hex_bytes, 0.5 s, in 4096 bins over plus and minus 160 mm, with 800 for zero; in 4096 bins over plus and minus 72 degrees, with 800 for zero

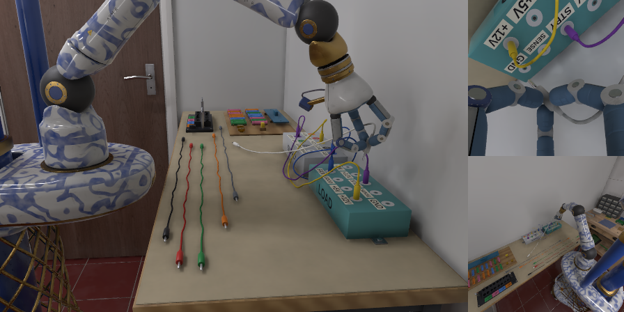R 259 203 689, 46 89 2, 83 -44 35, 9, tips 0 -12 131, 12 6 132, -11 5 132. Base. Camera 1215, 0 31 95, 100 0 0

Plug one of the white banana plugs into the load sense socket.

892812B4D7207F5990FFF80081B7ED80A7EA8007FB7F4805800800800
